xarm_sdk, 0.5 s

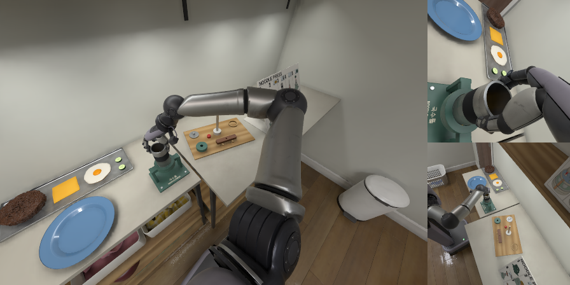R 485 -188 175, -1 -1 -100, 76 66 -1, 49, tips 12 10 105, 20 71 106, 5 71 105, -8 34 52. Base. Head -49 47. Camera 102 -63 587, 45 -51 -73, -75 -66 0
arm.set_servo_cartesian([485.3, -187.7, 175.1, -179.3, 0.3, 131.0])
arm.set_gripper_position(516)
arm.move_thumb(12.2, 9.8, 104.6)
arm.move_index(20.1, 71.4, 105.7)
arm.move_middle(5.4, 71.1, 105.0)
arm.move_ring(-8.1, 34.1, 52.2)
base.move(0.0, 0.0, 0.0)
head.move(-48.8, 47.0)

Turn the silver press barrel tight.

arm.set_servo_cartesian([485.8, -186.4, 175.5, -179.6, 0.2, 71.1])
arm.set_gripper_position(353)
arm.move_thumb(15.3, 39.5, 97.6)
arm.move_index(18.7, 54.7, 103.7)
arm.move_middle(4.5, 54.3, 102.1)
arm.move_ring(-8.1, 34.2, 48.6)
